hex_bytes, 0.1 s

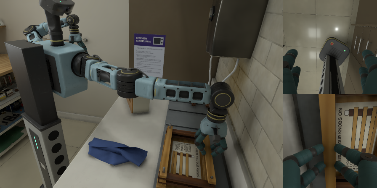R 251 474 514, 0 100 0, -97 0 25, 16, tips 18 -17 129, 19 15 129, -19 16 129, -19 -16 129. L -452 341 1326, 0 100 0, 99 0 -17, 112, tips 19 66 131, 19 -66 131, -19 -66 131, -19 66 131. Base. Camera 563, 1 45 90, 100 -2 0

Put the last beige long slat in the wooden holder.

7FC802832800800800FEB8007C482F80085483F80085884D8007A784D7FE8047FF800800800000800800800800800800800800800800800800800800800
